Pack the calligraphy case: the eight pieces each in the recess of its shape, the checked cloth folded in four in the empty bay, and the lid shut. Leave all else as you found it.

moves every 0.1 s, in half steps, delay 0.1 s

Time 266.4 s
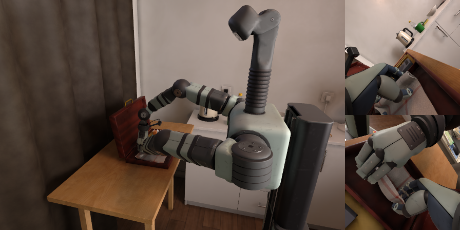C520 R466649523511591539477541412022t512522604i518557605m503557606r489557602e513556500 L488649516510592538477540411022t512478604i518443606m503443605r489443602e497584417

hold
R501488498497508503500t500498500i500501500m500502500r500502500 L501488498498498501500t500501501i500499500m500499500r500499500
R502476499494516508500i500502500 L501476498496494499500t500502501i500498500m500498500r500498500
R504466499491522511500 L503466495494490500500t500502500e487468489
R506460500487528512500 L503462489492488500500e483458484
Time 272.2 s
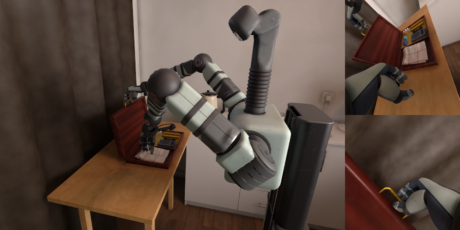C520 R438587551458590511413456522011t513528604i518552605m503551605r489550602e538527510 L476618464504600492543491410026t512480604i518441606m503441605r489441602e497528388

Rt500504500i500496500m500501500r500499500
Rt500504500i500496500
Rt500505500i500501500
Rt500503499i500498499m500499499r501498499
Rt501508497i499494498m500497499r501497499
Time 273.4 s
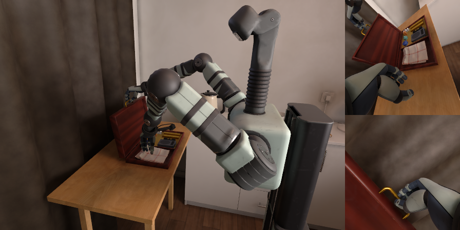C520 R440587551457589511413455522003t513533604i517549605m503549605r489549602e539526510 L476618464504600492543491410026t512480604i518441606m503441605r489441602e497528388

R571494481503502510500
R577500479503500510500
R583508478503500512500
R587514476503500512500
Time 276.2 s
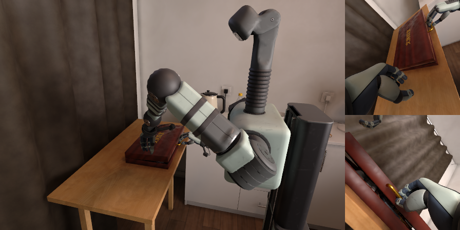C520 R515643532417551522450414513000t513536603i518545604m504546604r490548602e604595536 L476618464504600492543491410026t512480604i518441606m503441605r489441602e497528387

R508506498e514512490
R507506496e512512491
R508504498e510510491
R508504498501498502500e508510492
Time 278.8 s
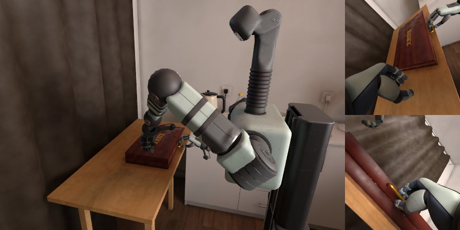C520 R515646532416549522453413513011t512530604i518553605m503554604r489555602e610601532 L476617464504600492543491410026t512480604i518441606m503441605r489441602e497528388

Rm500500501
R501498498t500498500i500499500m500498501
R515492494
R533486491e515478502
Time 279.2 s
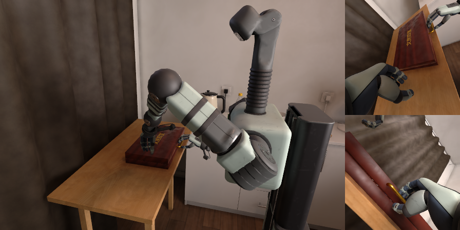C520 R515646532416549522452413513022t512523604i518557605m503558605r489558602e610601532 L476618464504600492543491410026t512480604i518441606m503441605r489441602e497528388

R529488492e525484493
R513494494e529500484
Re532510479
Re532514475
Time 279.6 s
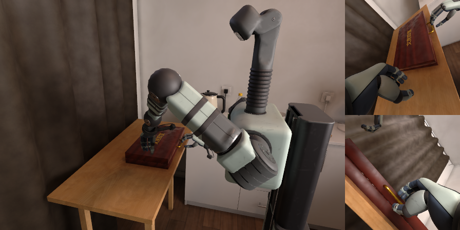C520 R520644530416549522452413512022t512522604i518556605m503557605r489558602e614599531 L476617464504600492543491410026t512480604i518441606m503441605r489441602e497528388

Re534512472
Rt500499500i500501500m500501500e533512470
R511488501499496498500t500495500i500505500m500504500r501504501e530494480
R522476504498494494500t500493500i500507500m500507500r501507501e521458502
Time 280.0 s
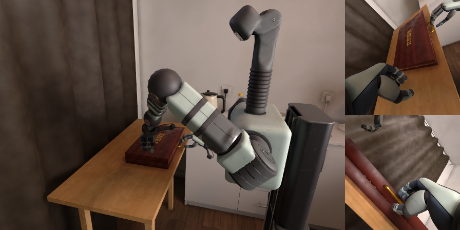C520 R520644530416549522452413512022t512522604i518557605m503557605r489558602e621602525 L476617464504600492543491410026t512480604i518441606m503441605r489441602e497528388

R525468508495488491500
R518464514490480486500e489408536
R513464517489476482500m500501500e497412519
R510462520489476482500e511424501
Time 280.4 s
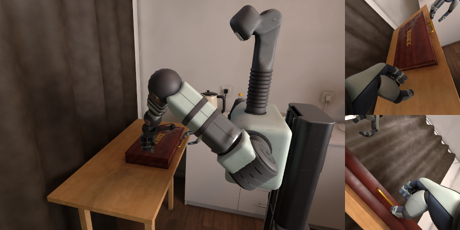C520 R524639533418556512445417511035t512516604i518563605m503564605r490564603e623587529 L476617464504600492543491410026t512480604i518441606m503441605r489441602e497528388

R510458522489476482500e517432493
R511456524489474482500e512442492
R509458527489476482500
R507460527489476482500
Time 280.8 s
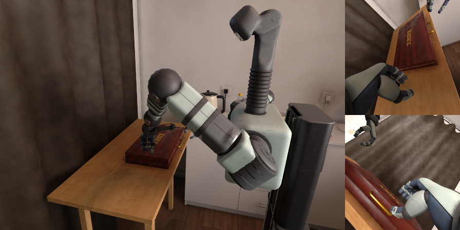C520 R526631536426567491433426506036t512516604i518563605m503564605r490564603e626572528 L476617464504600492543491410026t512480604i518441606m503441605r489441602e497528388

R508464521490480486500
R506472515493484489500
R504482507496490493500
hold
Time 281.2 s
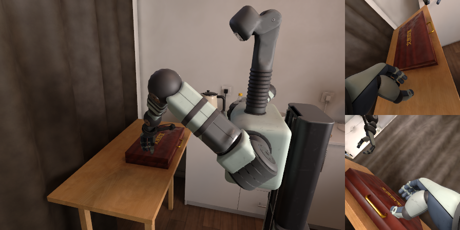C520 R528625541437573475424435500036t512516604i518563605m503564605r490564603e626565527 L476618464504600492543491410026t512480604i518441606m503441605r489441602e497529388

hold
hold
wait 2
R499498498
hold
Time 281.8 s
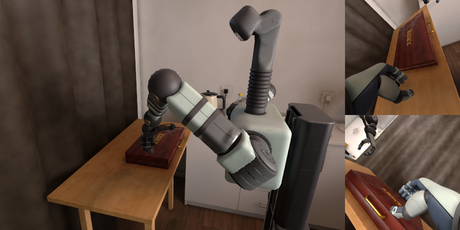C520 R528624541438574473423436500036t512516604i518563605m503564605r490564603e626565527 L476617464504600492543491410026t512480604i518441606m503441605r489441602e497528388

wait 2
R501498496
hold
R501498498
hold
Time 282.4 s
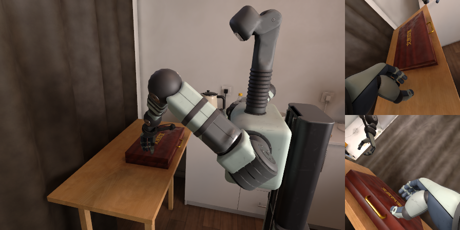C520 R528624541438574474423436499036t512516604i518563605m503564605r490564603e626565527 L476617464504600492543491410026t512480604i518441606m503441605r489441602e497528388

hold
hold
hold
hold
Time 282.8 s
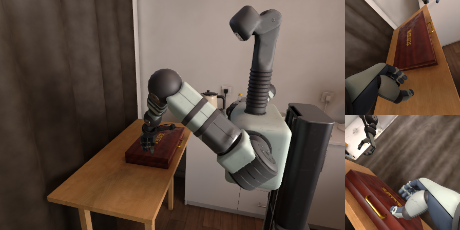C520 R528624541438574474423436499036t512516604i518563605m503564605r490564603e626565527 L476617464504600492543491410026t512480604i518441606m503441605r489441602e497528388

hold
hold
hold
hold
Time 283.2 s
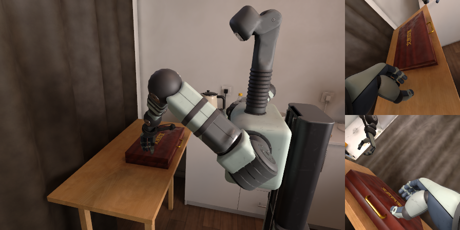C520 R528624541438574474423436499036t512516604i518563605m503564605r490564603e626565527 L476617464504600492543491410026t512480604i518441606m503441605r489441602e497528388

done
